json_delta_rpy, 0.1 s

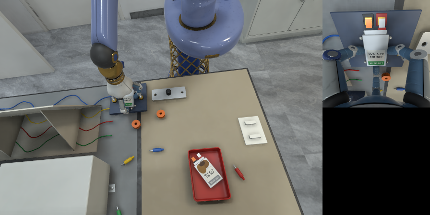R 390 -321 22, 0 -2 -100, 52 85 -2, 54, tips 0 -36 139, 31 17 138, -29 16 138. Base. Camera 773 -142 620, -49 -7 -87, 6 99 -12

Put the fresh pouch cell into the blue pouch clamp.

{"arm": {"position": {"x": 0.1, "y": -0.3, "z": 1.6}, "thumb": {"thumb_x": 0.0, "thumb_y": -1.5, "thumb_z": 0.5}, "index": {"index_x": 1.7, "index_y": 1.2, "index_z": 1.1}, "middle": {"middle_x": -1.1, "middle_y": 1.1, "middle_z": 1.1}}}
